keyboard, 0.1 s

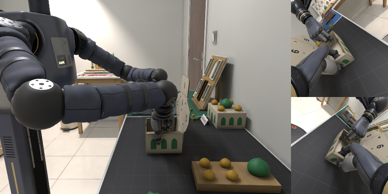R 36 325 679, 0 100 3, 1 -3 100, 4, tips 14 39 121, 22 58 124, 5 58 122, -10 43 56, -22 42 51. L 43 335 840, 3 100 -3, 7 3 100, 3, tips 16 -38 123, 23 -57 123, 7 -56 122, -10 -43 54, -22 -41 51. Base. Camera 378, 0 24 97, 100 2 0

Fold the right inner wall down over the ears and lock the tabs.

R> r2 s1 index 0 2 0 middle 0 2 0 L> x3
